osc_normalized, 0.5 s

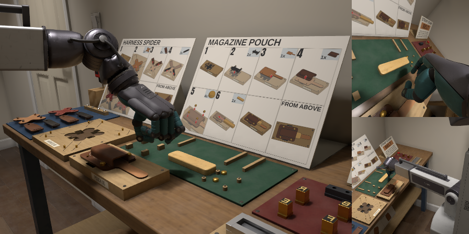R 712 -188 63, 0 1 -100, 56 -83 -1, 9, tips 18 28 104, 18 67 105, 6 37 87, -9 31 78, -18 32 70. Base. Camera 385 -740 306, 54 80 -28, 82 -57 -6

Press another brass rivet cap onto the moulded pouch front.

[0.148, -0.278, 0.004, -0.002, -0.008, 0.559, 0.80, 0.000, 0.000, 0.000, 0.000, 0.000, 0.000, 0.000, 0.000, 0.000, 0.000, 0.000, 0.000, 0.000, 0.000, 0.000, 0.000, 0.000, 0.000]
